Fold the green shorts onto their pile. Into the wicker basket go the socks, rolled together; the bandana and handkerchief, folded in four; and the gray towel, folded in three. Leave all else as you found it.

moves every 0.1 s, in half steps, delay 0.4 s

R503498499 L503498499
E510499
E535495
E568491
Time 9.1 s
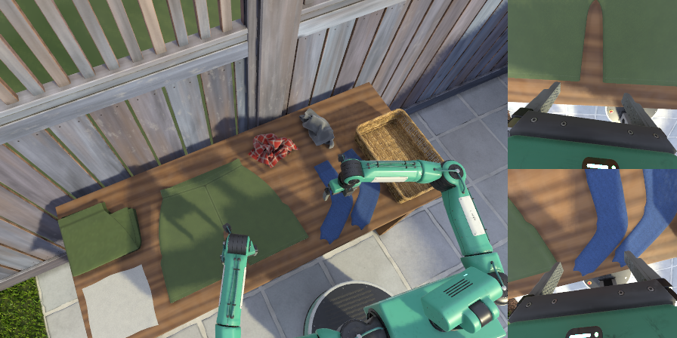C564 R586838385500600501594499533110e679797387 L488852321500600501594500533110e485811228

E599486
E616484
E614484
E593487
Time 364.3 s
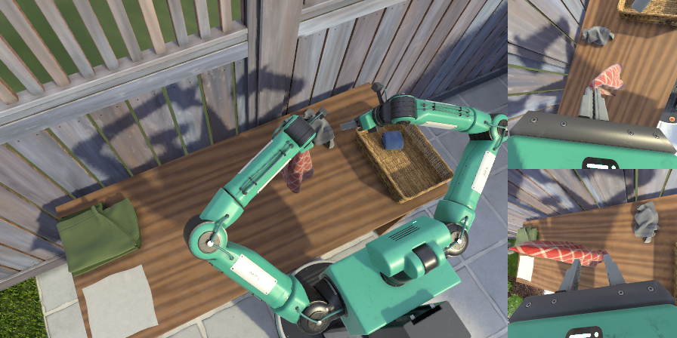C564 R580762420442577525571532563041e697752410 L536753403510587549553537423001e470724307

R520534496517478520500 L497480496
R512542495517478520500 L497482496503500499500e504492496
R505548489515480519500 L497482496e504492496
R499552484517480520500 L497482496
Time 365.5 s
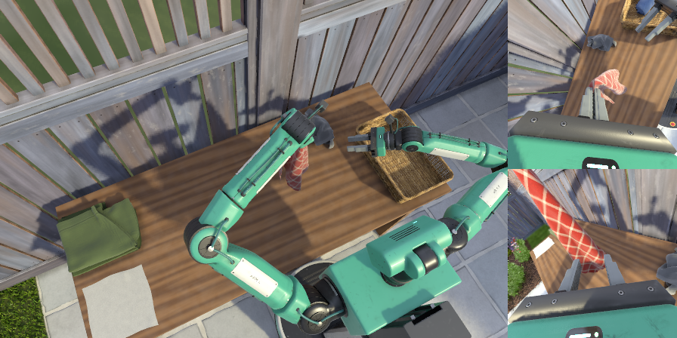C564 R588791417408537510519522596041e729780392 L535741402512584553554539426001e471721304

R496552485516480517500 L497486496
R497550483516482517500 L497486496
R496540485513486513500 L497488496
R496526489509490509500 L500490496
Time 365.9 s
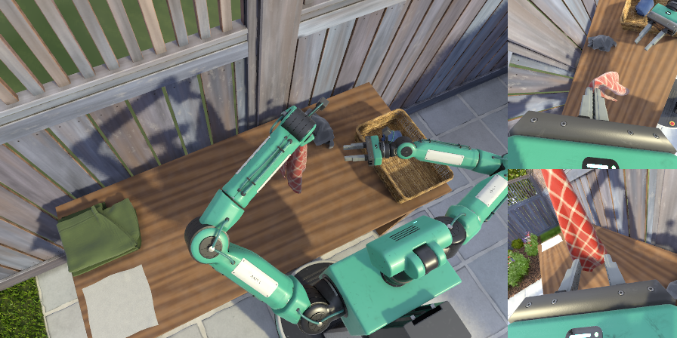C564 R587805414402522498500511599041e730790390 L534738402512584553554539426001e471720304

R497514492504494504500
hold
hold
hold
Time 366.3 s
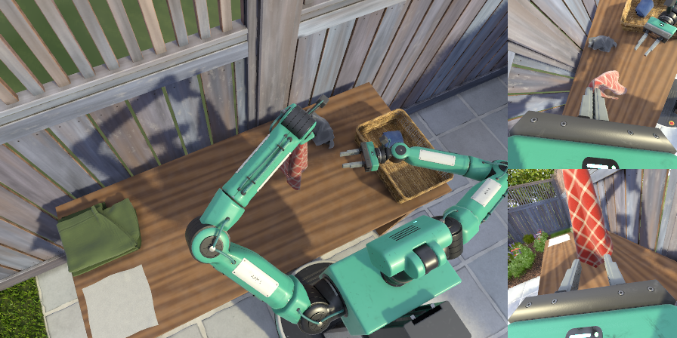C564 R586814411401512489489501599041e729801389 L534735402512584553554539426001e472720304

hold
hold
L496498496
hold
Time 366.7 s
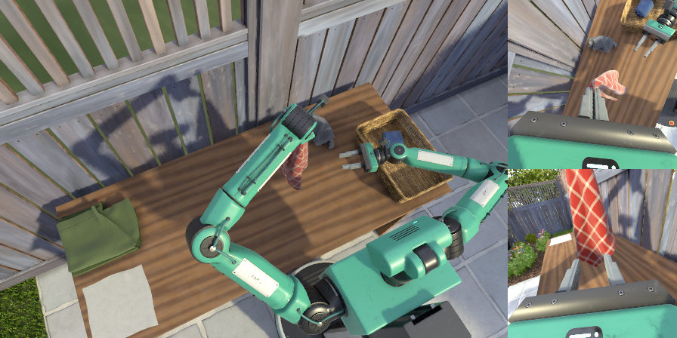C564 R586815411401512488488501599041e729801389 L534735402512584553554539426001e472720305

hold
hold
hold
hold
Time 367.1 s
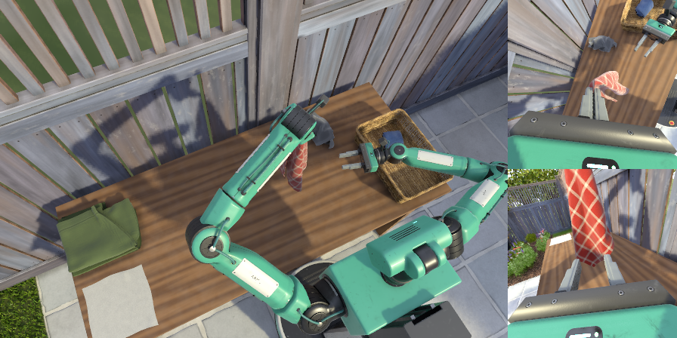C564 R586815411401512488488501599041e729801389 L534735402512584553554539426001e472720304

hold
hold
hold
hold
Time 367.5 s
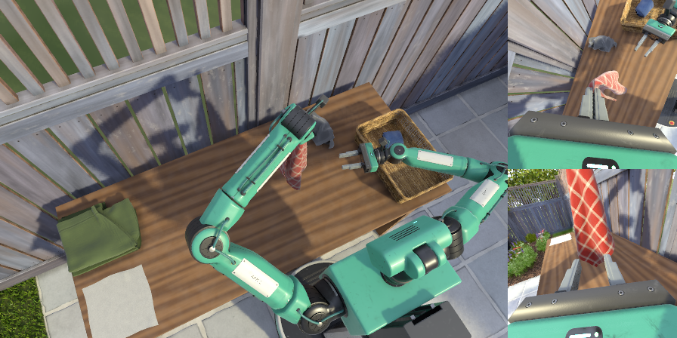C564 R586815411401512488488501599041e729801389 L534735402512584553554539426001e472720304

hold
hold
hold
hold
